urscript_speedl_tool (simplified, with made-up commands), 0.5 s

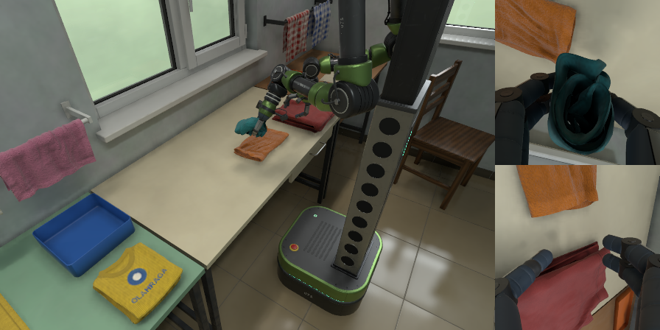R 200 693 1296, -48 81 33, -66 -59 46, 55, tips 0 -37 145, 12 35 146, -12 35 146. L 20 637 1037, -35 91 24, -34 12 -93, 23, tips 0 21 146, 12 -20 147, -12 -19 147. Base. Camera 979, -2 62 78, 100 3 0

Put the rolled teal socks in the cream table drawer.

right: speedl(in_tool([0.000, 0.000, 0.000, 0.00, 0.00, 0.00]), a=5)
right: rq_move(143)
right: set_thumb([0.000, 0.000, 0.000])
right: set_index([0.000, 0.000, 0.000])
right: set_middle([0.000, 0.000, 0.000])
left: speedl(in_tool([0.000, 0.000, 0.000, 0.00, 0.00, 0.00]), a=5)
left: rq_move(210)
left: set_thumb([0.000, 0.000, 0.000])
left: set_index([0.000, 0.000, 0.000])
left: set_middle([0.000, 0.000, 0.000])
set_base([-0.036, -0.013, 0.000])
